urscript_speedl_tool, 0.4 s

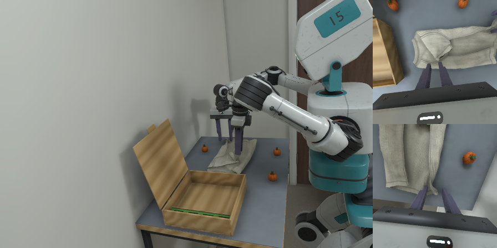R 127 584 1303, 0 100 0, -93 0 36, 47. L 151 527 1038, -10 99 4, 36 0 93, 25. Base. Camera 609, -5 34 94, 99 14 0

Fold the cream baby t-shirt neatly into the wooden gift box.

speedl(in_tool([-0.006, -0.003, 0.018, 0.00, 0.00, 0.00]), a=5) # right
rq_move(161) # right
speedl(in_tool([0.000, 0.000, 0.000, 0.00, 0.00, 0.00]), a=5) # left
rq_move(206) # left
set_base([0.000, 0.000, 0.000])
